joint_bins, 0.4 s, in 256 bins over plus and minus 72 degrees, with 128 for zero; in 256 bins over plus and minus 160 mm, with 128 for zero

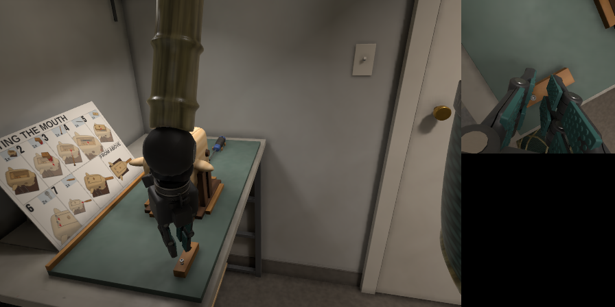R joints 118 1 24 117 -100 -30 145, 608 -58 906, 16 -12 -98, -58 -81 0, 18. Torso joints 814. Base. Camera 293 342 1329, 37 -83 -42, -92 -39 -4

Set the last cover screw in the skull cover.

125 127 127 127 123 127 133 40 128 128 128 128
